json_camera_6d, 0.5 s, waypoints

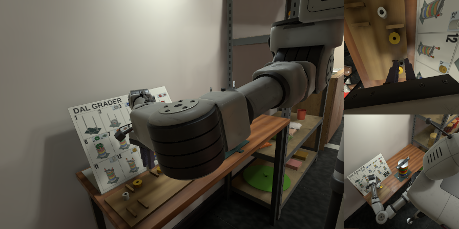R -80 169 659, 8 95 29, -79 -12 60, 17. Base. Camera 407, -9 -95 -30
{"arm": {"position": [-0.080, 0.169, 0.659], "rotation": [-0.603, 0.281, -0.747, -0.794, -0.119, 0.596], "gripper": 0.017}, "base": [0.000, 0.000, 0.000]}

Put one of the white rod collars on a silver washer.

{"arm": {"position": [-0.011, 0.035, 0.712], "rotation": [-0.444, 0.305, -0.843, -0.892, -0.064, 0.447], "gripper": 0.008}, "base": [0.000, 0.000, 0.000]}
